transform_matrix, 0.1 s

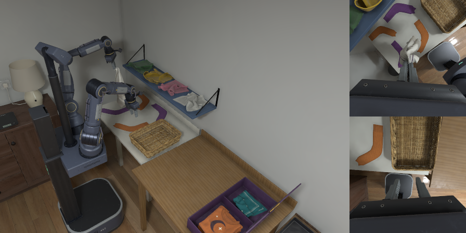R 427 -102 322, 13 0 -99, 18 -98 3, 40. L 482 286 521, 20 0 -98, -68 -72 -14, 2. Base. Camera -292 -1469 1445, 50 63 -60, 80 -60 4
right matrix: 0.975 0.181 0.132 0.427 0.183 -0.983 -0.001 -0.102 0.130 0.026 -0.991 0.322; gripper: 0.040
left matrix: 0.702 -0.685 0.197 0.482 -0.699 -0.715 0.002 0.286 0.140 -0.139 -0.980 0.521; gripper: 0.002
base: 0.000 0.000 0.000

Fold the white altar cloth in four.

right matrix: 0.975 0.181 0.133 0.427 0.183 -0.983 -0.001 -0.102 0.130 0.026 -0.991 0.322
left matrix: 0.702 -0.685 0.198 0.482 -0.699 -0.715 0.002 0.286 0.140 -0.140 -0.980 0.522
